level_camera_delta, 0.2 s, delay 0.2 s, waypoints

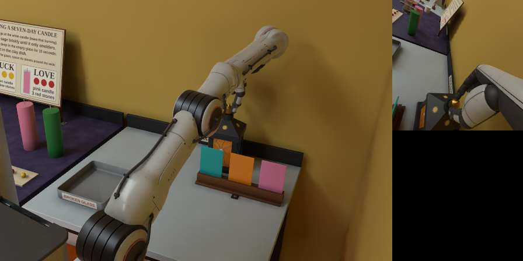R 141 568 1314, 0 100 0, -63 0 77, 10, tips 22 45 176, 22 89 177, 9 64 89, -15 61 79, -31 60 72. Base. Camera 1667, 2 45 89, 100 -4 0

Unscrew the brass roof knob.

R501498500500503500501t500499500i500501500m500499500r500501500l501499501 B500500500
